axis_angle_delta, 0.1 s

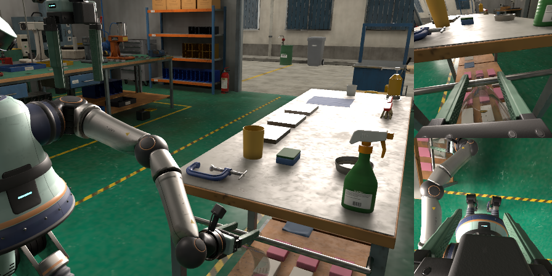R 347 25 1199, 0 0 -100, 0 -100 0, 80. L 570 320 775, 13 96 -25, 99 -12 3, 55. Camera 894 -442 1297, -47 82 -31, 87 50 0

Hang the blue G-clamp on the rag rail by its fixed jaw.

right position: 0.0 0.0 0.0
left position: 1.5 -0.5 0.8; rotation: -0.88 -0.40 -0.24 11.3
